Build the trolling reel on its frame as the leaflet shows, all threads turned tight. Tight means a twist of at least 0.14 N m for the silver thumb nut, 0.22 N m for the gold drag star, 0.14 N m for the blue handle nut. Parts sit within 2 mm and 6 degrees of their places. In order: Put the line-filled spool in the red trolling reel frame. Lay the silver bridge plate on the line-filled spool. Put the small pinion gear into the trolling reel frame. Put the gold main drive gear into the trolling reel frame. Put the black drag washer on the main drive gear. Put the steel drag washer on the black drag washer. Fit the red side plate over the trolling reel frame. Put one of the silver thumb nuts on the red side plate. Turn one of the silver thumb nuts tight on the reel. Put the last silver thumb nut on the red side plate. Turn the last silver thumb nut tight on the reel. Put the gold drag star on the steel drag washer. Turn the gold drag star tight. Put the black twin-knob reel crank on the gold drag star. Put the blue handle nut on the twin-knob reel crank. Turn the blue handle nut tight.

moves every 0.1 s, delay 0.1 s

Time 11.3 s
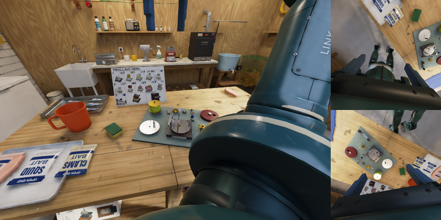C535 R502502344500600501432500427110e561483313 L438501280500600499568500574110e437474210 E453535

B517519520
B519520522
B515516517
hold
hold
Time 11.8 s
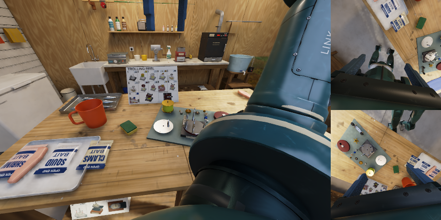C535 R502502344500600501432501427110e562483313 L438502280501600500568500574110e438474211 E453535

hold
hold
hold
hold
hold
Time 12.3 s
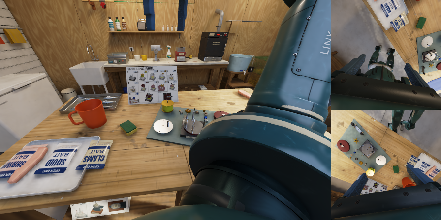C535 R502502344500600501432500427110e561483313 L438501280501600499568500574110e437474210 E453535

hold
R500500501
R502500503500503502500
R507499508499507504500
R512499514499511507500
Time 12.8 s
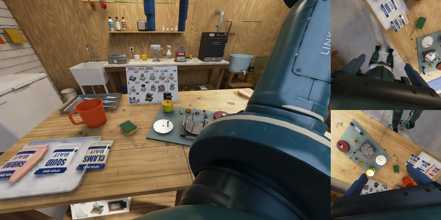C535 R504501346497600500429498430110e562483313 L438501280501600500568500574110e437474210 E453535

R517500520498516509500
R521501525497521511500
R525503529495525513500
R530507533493528515500
R534512538491531517500
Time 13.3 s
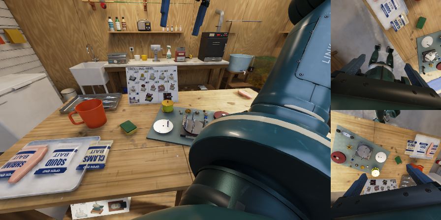C535 R514502358478597498411479459110e570489315 L438501280501600500568500574110e437474210 E453535

R537517542489534518500
R538525544485536518500
R538534546482537517500
R538544547479537516500
R536556546477537514500
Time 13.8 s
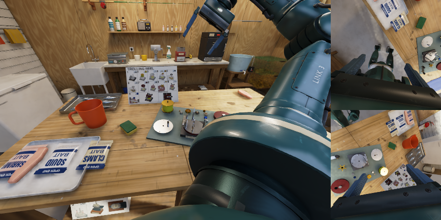C535 R536518383443582499423447535110e587512323 L438501280501600500568500574110e437474210 E453535

R531568544475536511500e512555517
R524579541474533507500e504556519
R514584535474528502500e495553519
R502584527475523496500e487546520
R491580520477519492500e481541521
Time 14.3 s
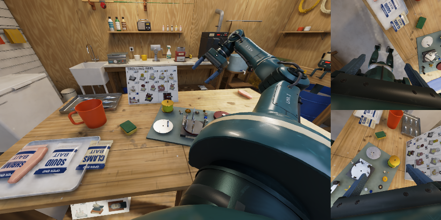C535 R546555402434575498461468586110e588535331 L438501280501600500568500574110e436474210 E453535

R482574516480515489500e475536522
R475566513483512487500e470527521
R467554511486510486500e466518521
R464544509489508484500e462514520
R463532509492507483500e460507518
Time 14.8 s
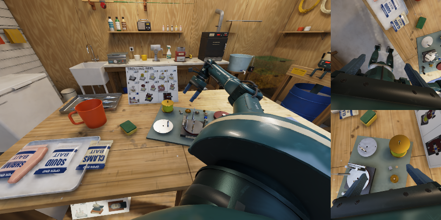C535 R532592410452586485483508598110e570554344 L438501280500600500568500574110e437474210 E453535

R464522509496506482500e460502517
R466512510499505482500e461496513
R469504510501505483500
R473496511504505484500
R477491511506505485500
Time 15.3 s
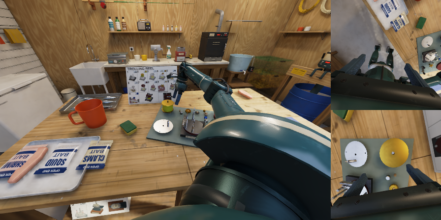C535 R514597415479597487497513599110e549552351 L438501280500600499568500574110e437474210 E453535

R481488511506505487500
R484486509506504489500e479484503
R487486508506503491500e484485501
R492487507505503493500
R494491505504502496500
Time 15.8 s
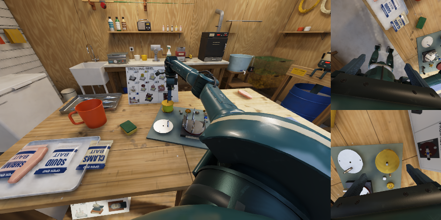C535 R506590420498600498506502600110e537545353 L438501280500600499568500574110e437474210 E453535

R497495503502501498500
R499498501501500499500
hold
hold
hold
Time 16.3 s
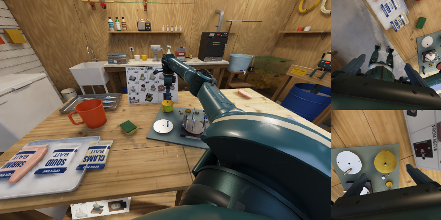C535 R505589420500600500507500600110e536545353 L438501280500600499568500574110e437474210 E453535

R499509500500500500460
R498519499500501500460
R499526500500501500460
R500527500500500500460
R500524500500500500460
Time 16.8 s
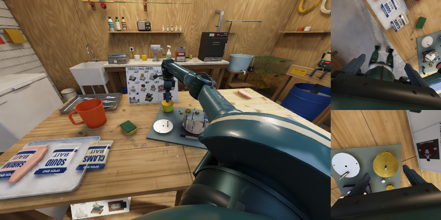C535 R505599420500600500508500600083e537549352 L438501280501600500568500574110e437474210 E453535

R500520499500500500460
R500511500500500500460
R500504500500500500463
hold
R500500500500500500460
